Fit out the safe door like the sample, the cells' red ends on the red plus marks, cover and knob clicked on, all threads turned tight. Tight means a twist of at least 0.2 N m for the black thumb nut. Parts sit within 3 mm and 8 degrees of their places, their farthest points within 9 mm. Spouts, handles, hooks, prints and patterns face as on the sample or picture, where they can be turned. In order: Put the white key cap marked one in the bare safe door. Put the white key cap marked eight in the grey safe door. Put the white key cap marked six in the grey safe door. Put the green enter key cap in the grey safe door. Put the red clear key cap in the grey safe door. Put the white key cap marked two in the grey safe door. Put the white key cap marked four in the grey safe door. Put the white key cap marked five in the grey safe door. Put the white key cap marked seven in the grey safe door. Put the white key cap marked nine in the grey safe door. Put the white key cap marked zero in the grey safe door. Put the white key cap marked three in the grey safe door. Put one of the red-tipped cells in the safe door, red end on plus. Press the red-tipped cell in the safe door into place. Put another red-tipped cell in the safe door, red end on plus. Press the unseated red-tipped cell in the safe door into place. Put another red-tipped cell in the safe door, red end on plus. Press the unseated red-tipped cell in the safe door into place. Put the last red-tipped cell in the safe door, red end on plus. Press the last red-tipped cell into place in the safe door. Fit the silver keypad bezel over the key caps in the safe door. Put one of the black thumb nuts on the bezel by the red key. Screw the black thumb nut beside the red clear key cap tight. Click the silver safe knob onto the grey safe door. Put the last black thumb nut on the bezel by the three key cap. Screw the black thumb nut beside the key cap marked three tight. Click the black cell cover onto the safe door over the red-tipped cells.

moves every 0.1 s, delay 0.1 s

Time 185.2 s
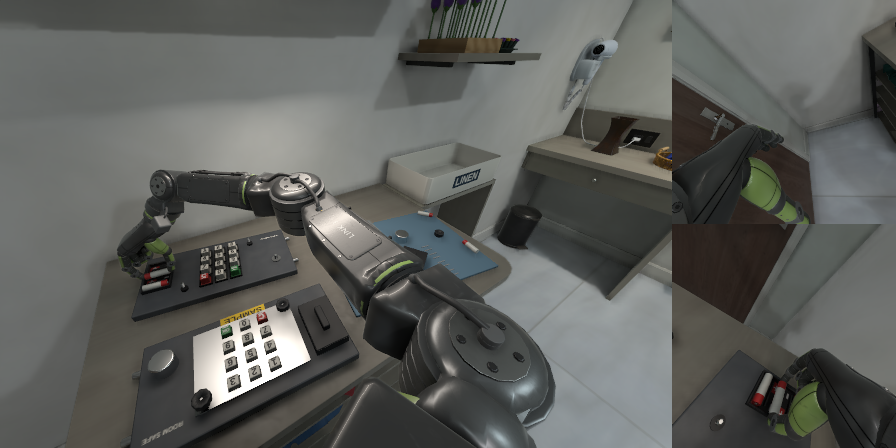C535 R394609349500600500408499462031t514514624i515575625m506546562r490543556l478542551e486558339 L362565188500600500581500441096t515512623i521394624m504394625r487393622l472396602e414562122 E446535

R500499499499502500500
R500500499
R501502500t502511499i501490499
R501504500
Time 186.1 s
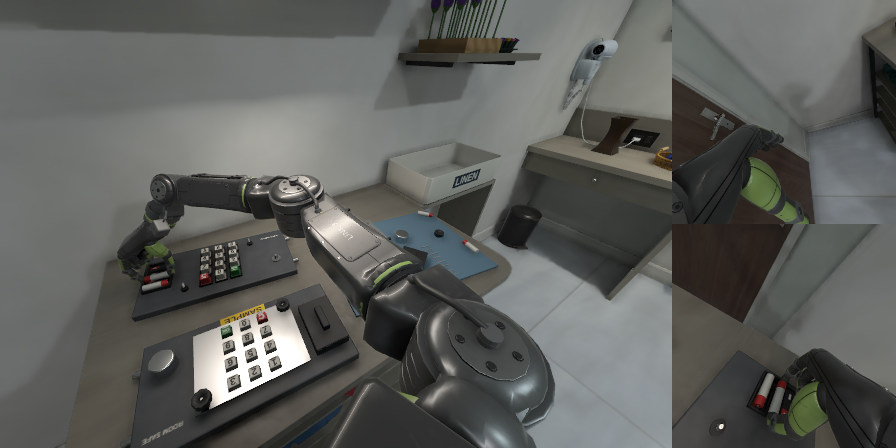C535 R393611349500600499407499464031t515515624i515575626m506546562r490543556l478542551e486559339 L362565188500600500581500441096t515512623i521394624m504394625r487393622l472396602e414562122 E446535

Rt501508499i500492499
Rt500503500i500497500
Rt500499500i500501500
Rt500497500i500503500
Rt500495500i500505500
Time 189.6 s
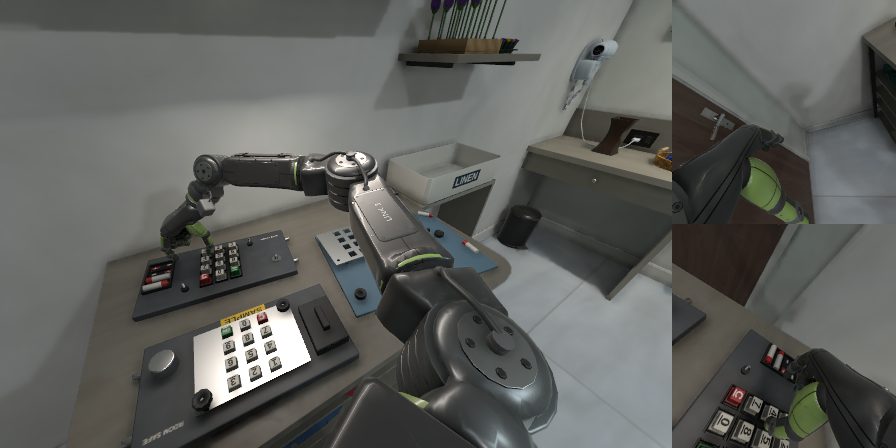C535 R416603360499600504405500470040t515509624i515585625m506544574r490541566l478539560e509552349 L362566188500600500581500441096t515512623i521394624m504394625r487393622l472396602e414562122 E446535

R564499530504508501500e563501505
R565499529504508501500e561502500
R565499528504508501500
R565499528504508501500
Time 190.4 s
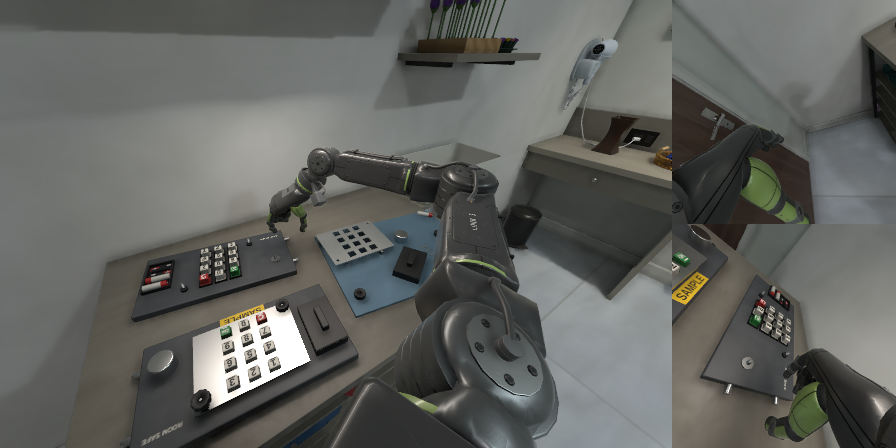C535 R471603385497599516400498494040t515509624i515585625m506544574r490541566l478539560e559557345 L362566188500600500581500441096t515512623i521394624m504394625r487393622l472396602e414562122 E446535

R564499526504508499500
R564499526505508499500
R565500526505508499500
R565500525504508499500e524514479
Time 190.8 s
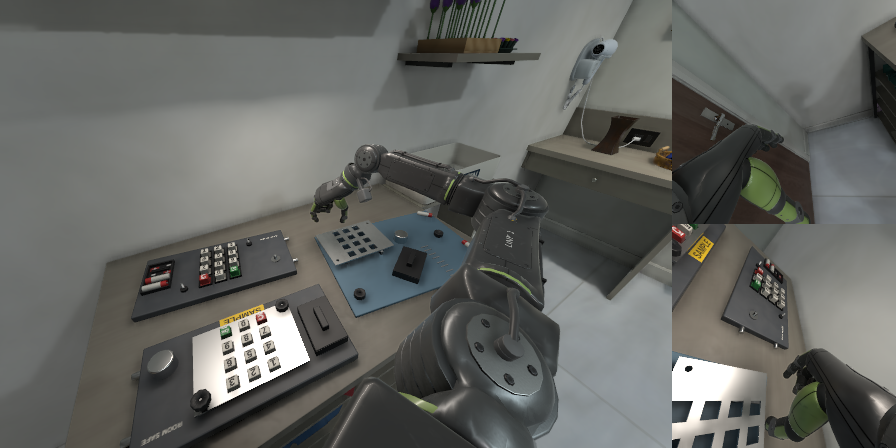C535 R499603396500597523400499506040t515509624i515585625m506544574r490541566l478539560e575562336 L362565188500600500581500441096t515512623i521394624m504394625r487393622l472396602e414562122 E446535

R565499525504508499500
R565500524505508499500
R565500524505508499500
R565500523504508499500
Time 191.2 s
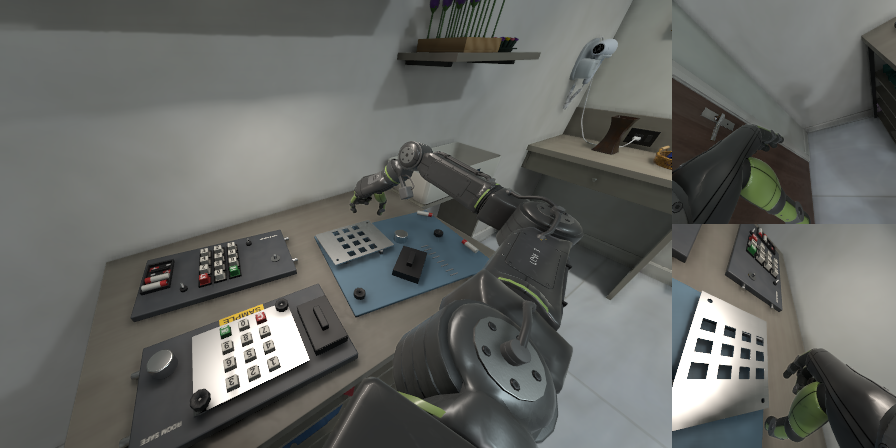C535 R528603407504595529402499518040t515509624i515585625m506544574r490541566l478539560e585566328 L362565188500600500581500441096t515512623i521394624m504394625r487393622l472396602e414562122 E446535

R564499523504508498500
R564499523504508498500e502506496
R562499522505508498500
R559501520504507498500
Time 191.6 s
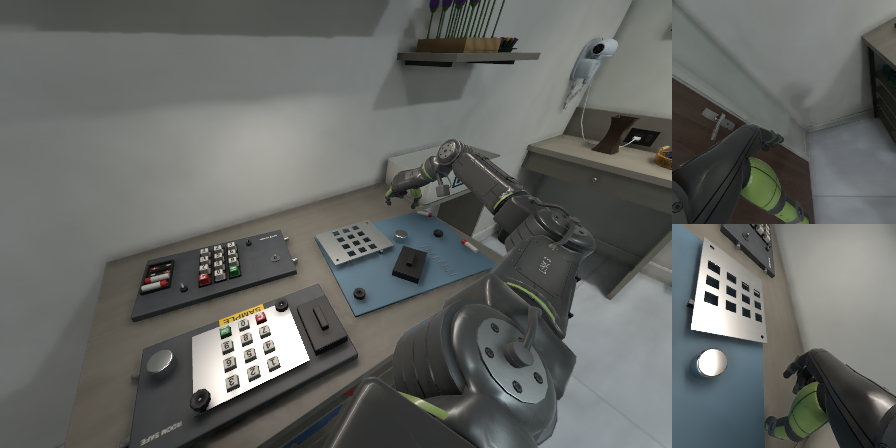C535 R556603417509594534404498529040t515509624i515585625m506544574r490541566l478539560e588569325 L362565188500600500581500441096t515512623i521394624m504394625r487393622l472396602e413562122 E446535

R548504516503506498500
R535508512503505498500
R520513508
R509516504501501499500
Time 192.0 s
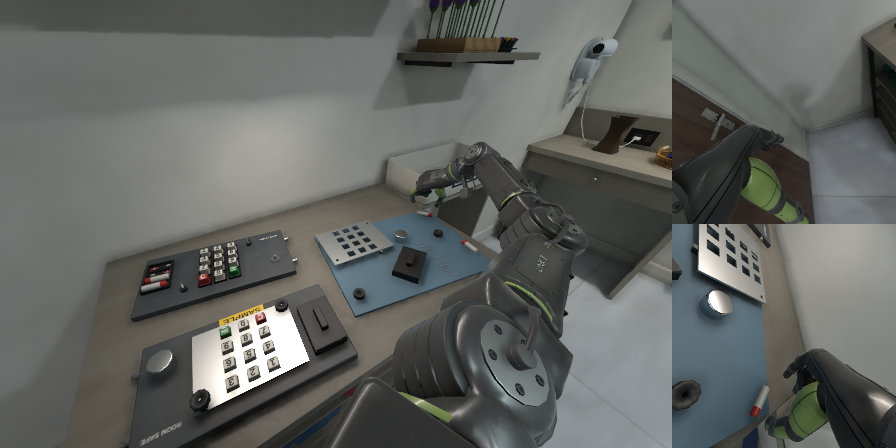C535 R576606424513592537407499537040t515509624i515585625m506544574r490541566l478539560e586568326 L362565188500600500581500441096t515512623i521394624m504394625r487393622l472396602e413562122 E446535

R502513501
R500507500
R499502500
R499500500
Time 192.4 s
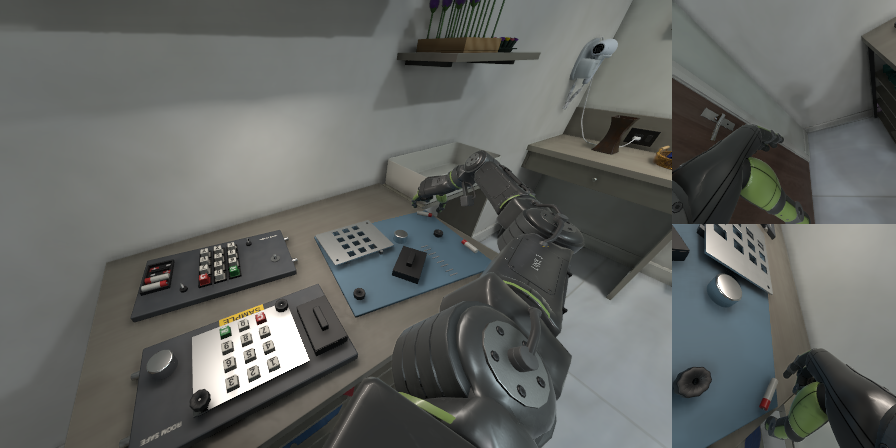C535 R577611424514592538407499537040t515509624i515585625m506544574r490541566l478539560e585569327 L362565188500600500581500441096t515512623i521394624m504394625r487393622l472396602e413562122 E446535

hold
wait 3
R498499499
R496499499
hold
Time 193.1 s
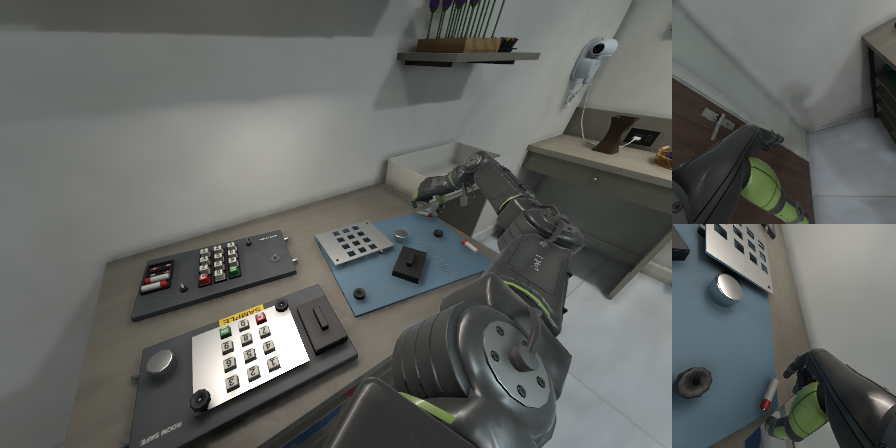C535 R577611424514592538407499537040t515509624i515585625m506544574r490541566l478539560e586569327 L362565188500600500581500441096t515512623i521394624m504394625r487393622l472396602e413562122 E446535

hold
hold
R499503500500501500500
R499507500
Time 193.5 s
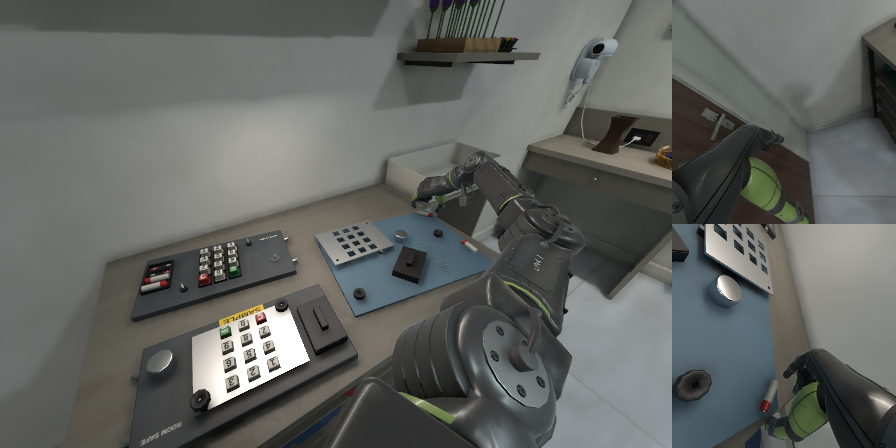C535 R577611424514592538407499537040t515509624i515585625m506544574r490541566l478539560e586569327 L362565188500600500581500441096t515512623i521394624m504394625r487393622l472396602e413562122 E446535

R499509500
R499509500
hold
R499501500
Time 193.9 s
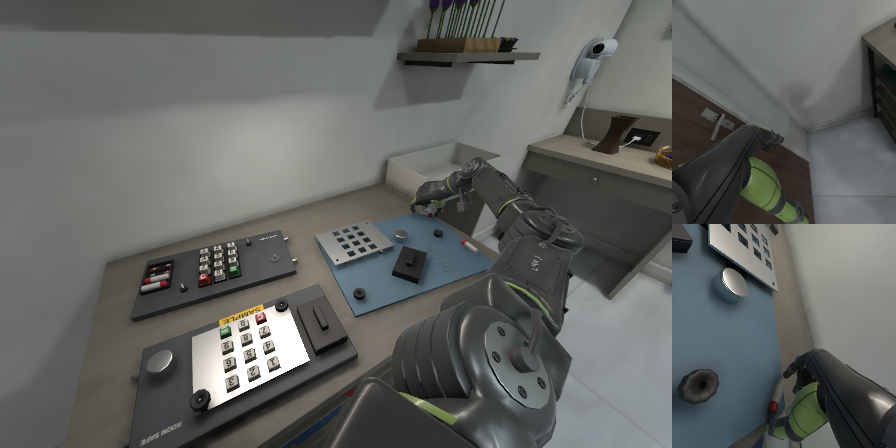C535 R577616424514592537408499538040t515509624i515585625m506544574r490541566l478539560e586570326 L362565188500600500581500441096t515512623i521394624m504394625r487393622l472396602e413562122 E446535

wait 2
Rt500504500i500494500
hold
Rt500504500i500494500
Rt500503500i500495500
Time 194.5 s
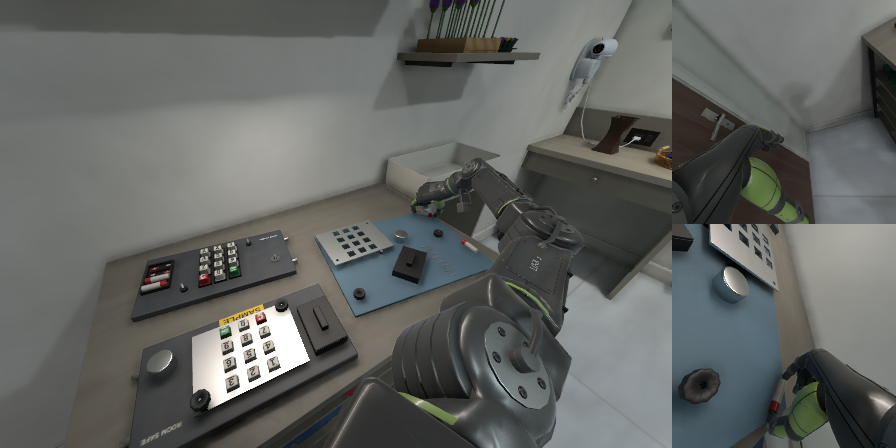C535 R577616424514592538407499538035t515512624i515580625m506544574r490541566l478539560e586570326 L362565188500600500581500441096t515512623i521394624m504394625r487393622l472396602e413562122 E446535

Rt500503500i500495500
Rt500499500i500500501
Rt501504500i501497500l501500499
Rt501509499i501492499m500500497r500500497l501501497
Rt501510499i501490498
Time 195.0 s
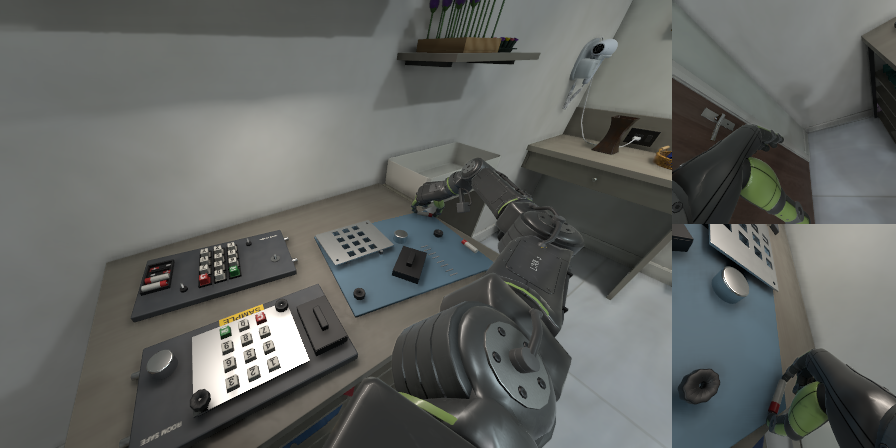C535 R577616424514592538407499538032t515513624i515577626m506544574r490541566l479539559e586570326 L362565188500600500581500441096t515512623i521394624m504394625r487393622l472396602e413562122 E446535

R499496500t501511499i501489499m500500497r500500497l501500497
R499490500t500511499m500500497r500500497l500500498
R496482499m500500497l500500498
R492475497500499500500m500500497r500500497l500500498
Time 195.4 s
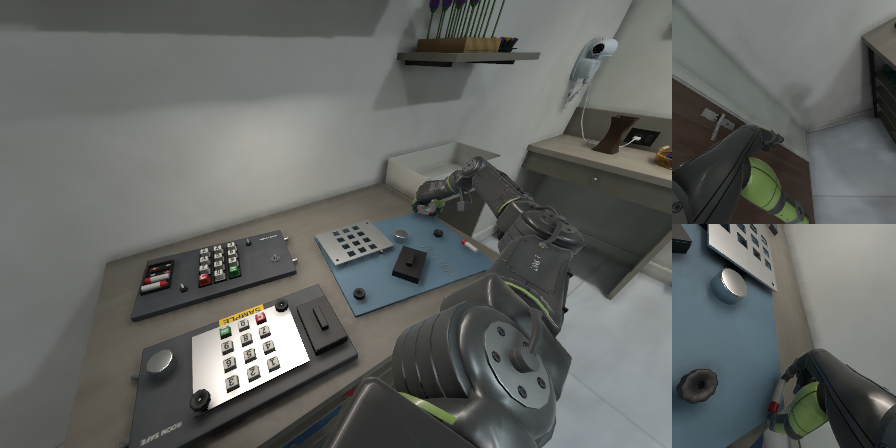C535 R577614424514592538407499538030t515515624i515576626m506544570r490541562l479539556e586570326 L362565188500600499581500441096t515512623i521394624m504394625r487393622l472396602e413562122 E446535

R482472493500498500500
R470473489500496500500i501489498m500500497r500501497l500501498
R455480484500495500500
R443489479500494500500t501511499m500500497r500501498l500501498e507505491
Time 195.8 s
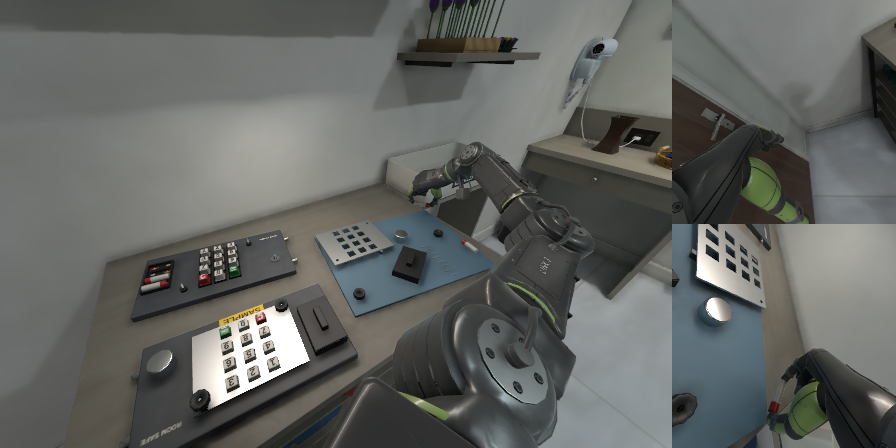C535 R569603422513592538406499535030t515515624i515576626m506544567r490541559l479540553e588568325 L362565188500600499581500441096t515512623i521394624m504394625r487393622l472396602e413562122 E446535

R436495476500492500500
R434498475500492500500m500501498r499501499l500501499
R433500474499492500500
R432499474500491501500
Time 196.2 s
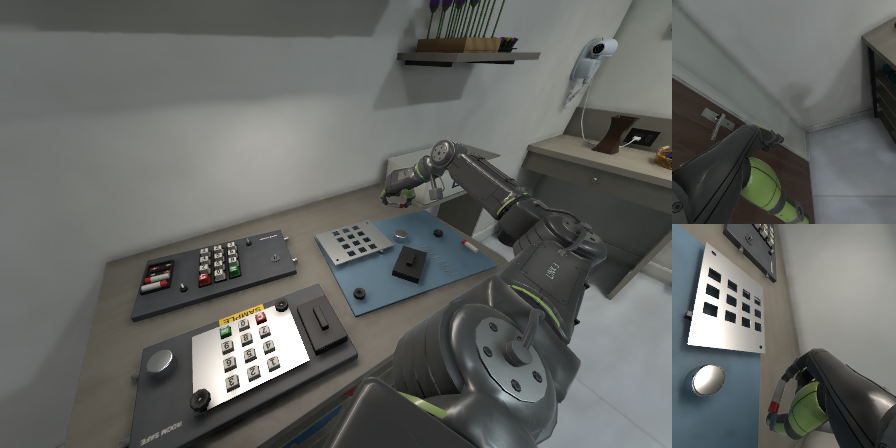C535 R544600412510591540403499525030t515515625i515575626m506544564r490542557l478541551e590569322 L362565188500600499581500441096t515512623i521394624m504394625r487393622l472396602e413562122 E446535

R432499475500491501500
R433500475500492500500
R433500475499492500500
R433499475499492501500
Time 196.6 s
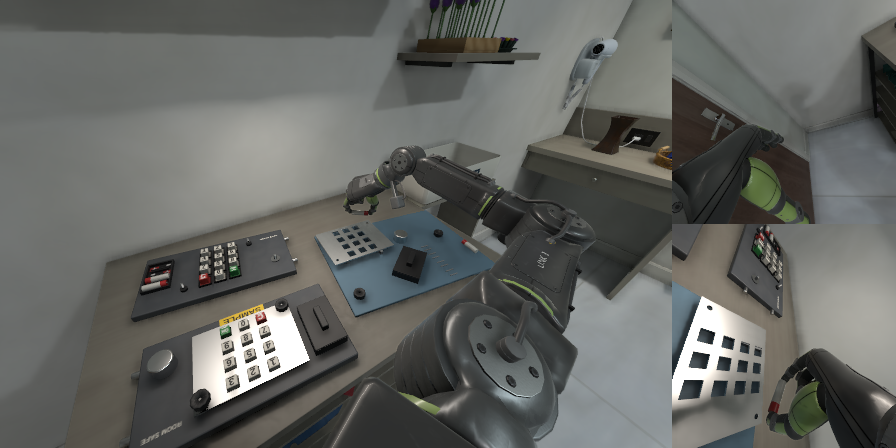C535 R515601401505591540401499513030t515515625i515575626m506545563r490542557l478542551e586566327 L362565188500600499581500441096t515512623i521394624m504394625r487393622l472396602e414562122 E446535

R434499475500492501500
R434499475500492500500
R434499475500492500500
R434499475500492500500
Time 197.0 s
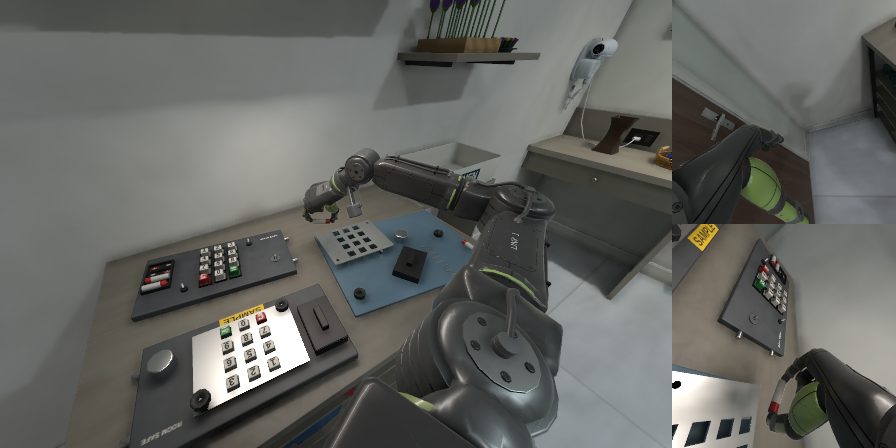C535 R486600390500592540400499501030t515515625i515575626m506545563r490542557l478542551e575561337 L362565188500600499581500441096t515512623i521394624m504394625r487393622l472396602e414562122 E446535

R434499475500491501500e456486523 Le500500499
R434499475500491501500e452484520
R434499475501492500500e449485517
R435500475500492500500e443489514
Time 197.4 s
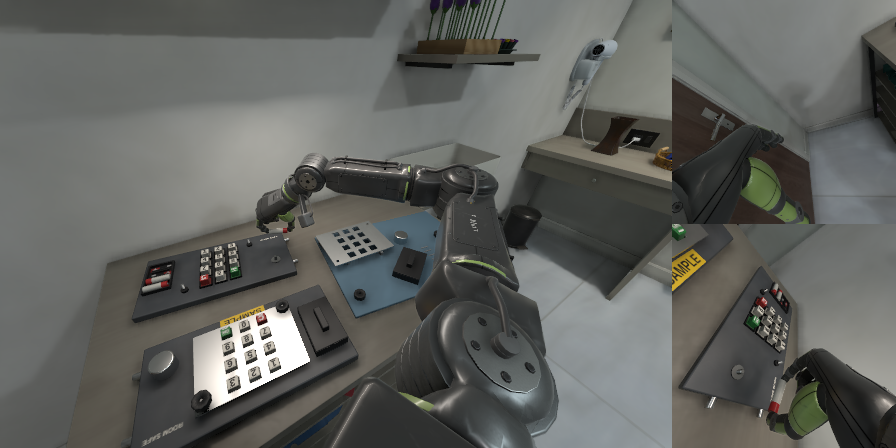C535 R457601379495592540401499489030t515515625i515575626m506545563r490542557l478542551e556556347 L362566188500600499581500441096t515512623i521394624m504394625r487393622l472396602e414562122 E446535

R435498475500492501500e443489509
R435499475500492501500 Le497503501
R435499475500492500500
R435499475500492501500
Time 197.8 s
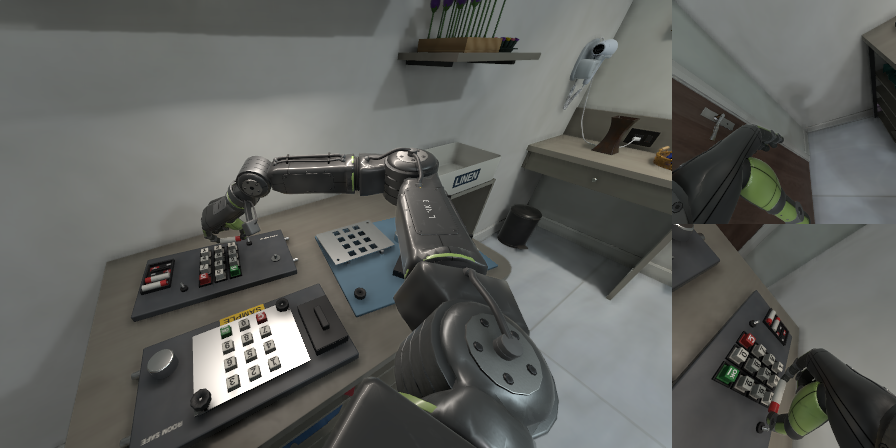C535 R429600369491592539403500477030t515515625i515575626m506545563r490542557l478542551e531551351 L362565188500600499581500441096t515512623i521394624m504394625r487393622l472396602e414562122 E446535

R437500476501492501500
R442501478501493501500
R453504481500494501500
R465510486500496501500
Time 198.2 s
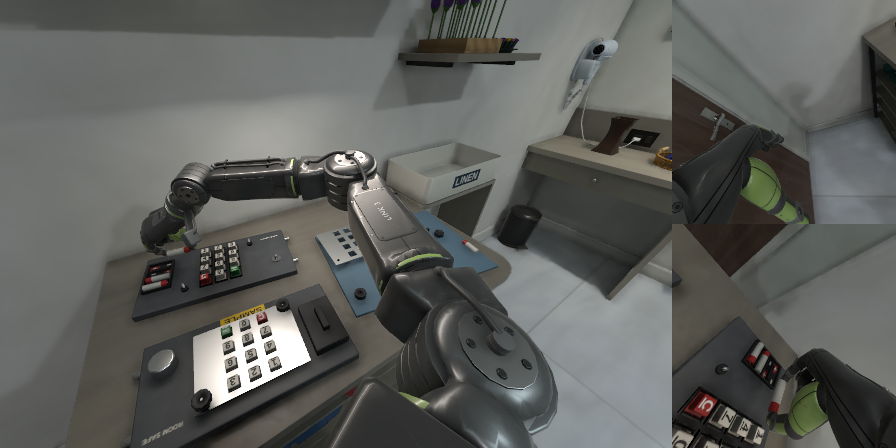C535 R402601358486592538406500466030t515515625i515575626m506545563r490542557l478542551e505551347 L362566188500600499581500441096t515512623i521394624m504394625r487393622l472396602e414562123 E446535

R480516493500497501500
R492518497
R499514500e496505499
R501508501 Le500499500
